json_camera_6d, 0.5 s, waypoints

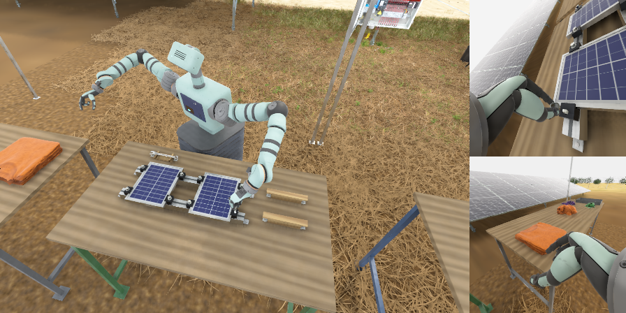R -858 -281 1368, 2 100 0, -100 2 -6, 35, tips 13 7 105, 13 71 105, 5 36 62. L 3 217 1007, -8 73 68, 86 -30 42, 3, tips 14 -27 105, 13 -48 106, 6 -38 53. Base. Camera 966, 3 -72 -70
{"right": {"position": [-0.858, -0.281, 1.368], "rotation": [0.055, -0.003, -0.998, -0.998, 0.023, -0.056], "gripper": 0.035, "thumb": [0.013, 0.007, 0.105], "index": [0.013, 0.071, 0.105], "middle": [0.005, 0.036, 0.062]}, "left": {"position": [0.003, 0.217, 1.007], "rotation": [-0.508, -0.612, 0.606, 0.858, -0.297, 0.419], "gripper": 0.003, "thumb": [0.014, -0.027, 0.105], "index": [0.013, -0.048, 0.106], "middle": [0.006, -0.038, 0.053]}, "base": [0.000, 0.000, 0.000]}

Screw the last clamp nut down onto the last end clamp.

{"right": {"position": [-0.858, -0.281, 1.368], "rotation": [0.056, -0.004, -0.998, -0.998, 0.022, -0.056], "gripper": 0.035, "thumb": [0.013, 0.007, 0.105], "index": [0.013, 0.072, 0.105], "middle": [0.005, 0.037, 0.062]}, "left": {"position": [0.002, 0.217, 1.010], "rotation": [-0.508, -0.612, 0.606, 0.858, -0.297, 0.419], "gripper": 0.000, "thumb": [0.015, -0.040, 0.101], "index": [0.016, -0.036, 0.102], "middle": [0.006, -0.038, 0.053]}, "base": [0.000, 0.000, 0.000]}
